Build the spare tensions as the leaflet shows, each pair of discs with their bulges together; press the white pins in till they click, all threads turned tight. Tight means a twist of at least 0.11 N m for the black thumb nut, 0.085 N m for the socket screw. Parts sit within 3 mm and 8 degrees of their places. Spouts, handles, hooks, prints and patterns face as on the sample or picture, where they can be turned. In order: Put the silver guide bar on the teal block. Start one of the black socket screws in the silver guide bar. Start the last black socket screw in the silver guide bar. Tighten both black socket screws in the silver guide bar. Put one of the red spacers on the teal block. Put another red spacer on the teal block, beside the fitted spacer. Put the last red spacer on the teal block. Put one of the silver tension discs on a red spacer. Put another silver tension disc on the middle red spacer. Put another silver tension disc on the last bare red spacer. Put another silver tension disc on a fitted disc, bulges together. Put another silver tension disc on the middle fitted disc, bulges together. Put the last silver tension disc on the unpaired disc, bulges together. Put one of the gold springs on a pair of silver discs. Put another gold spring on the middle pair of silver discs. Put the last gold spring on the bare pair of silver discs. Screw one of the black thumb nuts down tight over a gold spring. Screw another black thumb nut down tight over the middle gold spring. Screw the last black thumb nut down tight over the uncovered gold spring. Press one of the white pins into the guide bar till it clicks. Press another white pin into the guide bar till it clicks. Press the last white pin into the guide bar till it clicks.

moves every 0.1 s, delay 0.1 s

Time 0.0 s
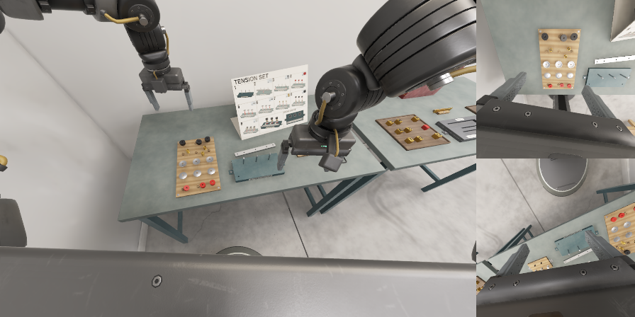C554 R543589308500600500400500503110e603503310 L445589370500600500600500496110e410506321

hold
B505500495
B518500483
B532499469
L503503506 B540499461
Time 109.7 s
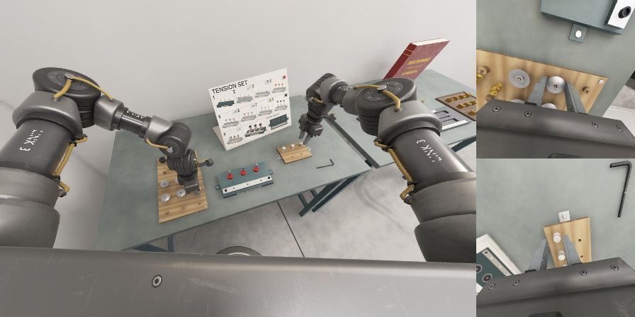C554 R583651388500600500530500405029e586558329 L456660326500600500529500404036e407554332

L503486501
L508475503
L523472507
L538476513e536481508
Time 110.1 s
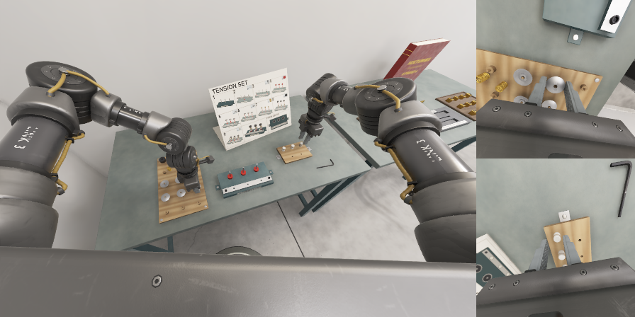C554 R583651388500600500530500405029e586558329 L458654327500600500529500404036e408550332

L547483517e545486509
L551490518e548494507
L552492518e549496505
L552493518e547498503
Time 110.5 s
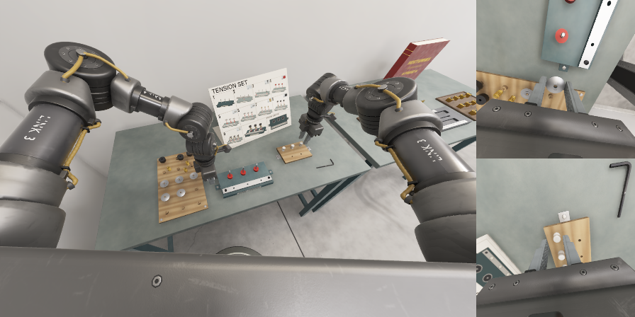C554 R583651388500600500530500405029e586558329 L476646333499600500529500404036e425544335

L551492518e547498500
L551493517e548499497
L551492518
L552492519
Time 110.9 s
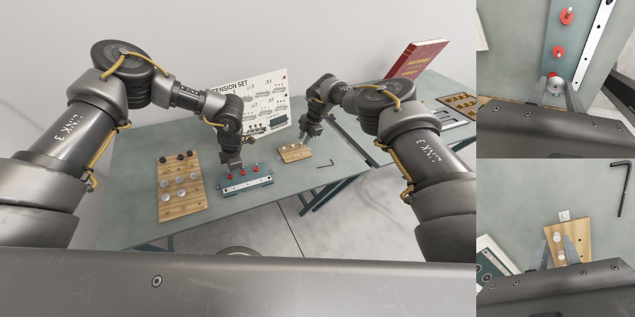C554 R583651388500600500530500405029e586558329 L498643340500600499529500404036e446543335

L549493518
L544495515
L529501510
L514507505
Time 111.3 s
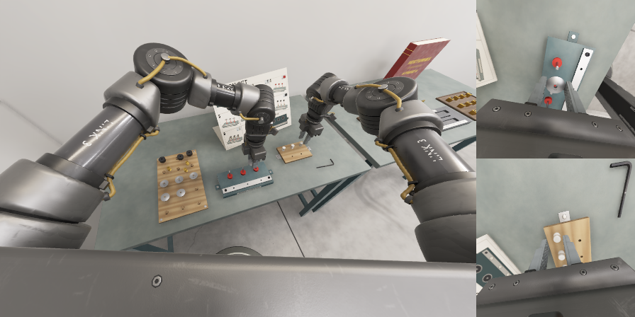C554 R583650388500600500530500405029e586558329 L518640348500600499529499404036e466544331

L503510502
L500509501
L499505500
L500501500
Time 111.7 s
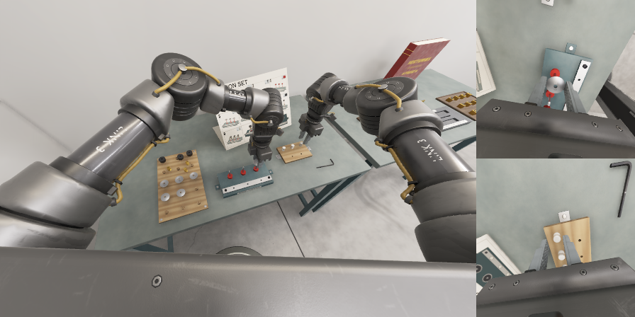C554 R583650388500600500530500405029e586558329 L522644349500600500529500404036e470547330

L500500500
hold
hold
hold
L499500500
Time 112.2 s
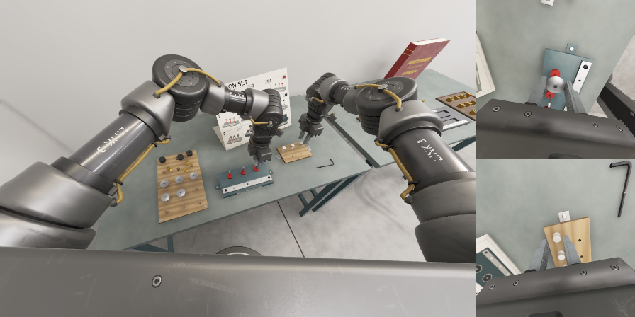C554 R583650388500600500530500405029e586558329 L522644349500600500529500404036e470547330

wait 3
L499501500
L499503500
L499505500
L500506499
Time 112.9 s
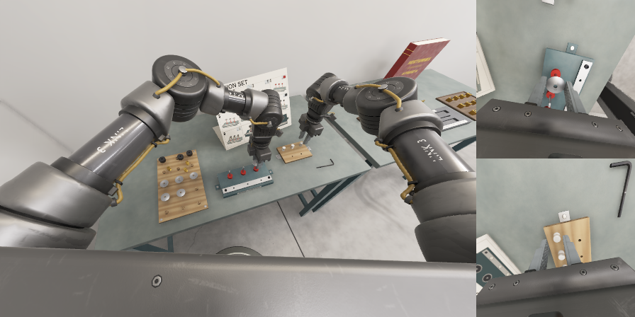C554 R583650388500600500530500405029e586558329 L522645349500600500529500404036e470548330

L500508499
L500510499
L499507500
hold
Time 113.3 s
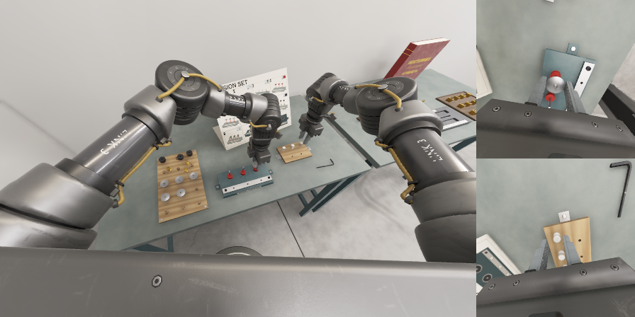C554 R583650388500600500530500405029e586558329 L522648349500600500529500404036e470550330

hold
L500500499
L500501499
L500508499e503504499
L499516500e504508498
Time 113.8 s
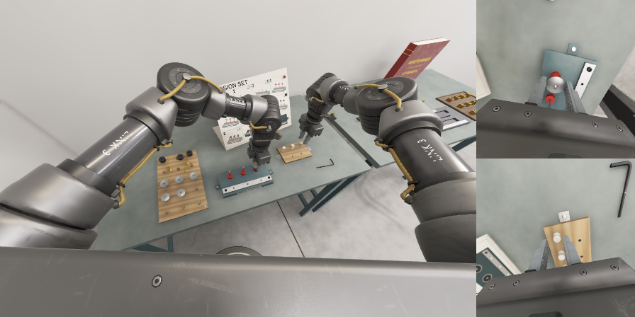C554 R583651388500600500530500405029e586558329 L522649349500600500529500404036e471551330

L499518500
L500514499
L500507500
hold
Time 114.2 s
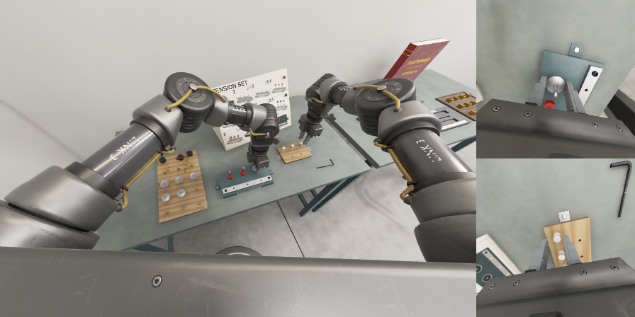C554 R583651388500600500530500405029e586558329 L522656349500600500529500404036e472555329

hold
hold
L500500500500500500514
hold
L500500499
